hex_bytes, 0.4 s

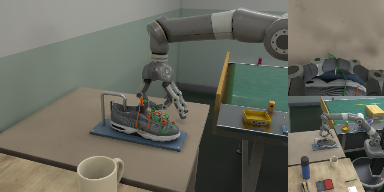R 47 407 889, -4 100 -6, 96 2 -28, 0, tips 0 -11 158, 30 107 170, 0 10 161, -30 107 170. Camera 452, 0 37 93, 100 -1 0

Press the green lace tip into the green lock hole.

6B38D449CB7A706450FFF80080080080079E8308008008008007C7820
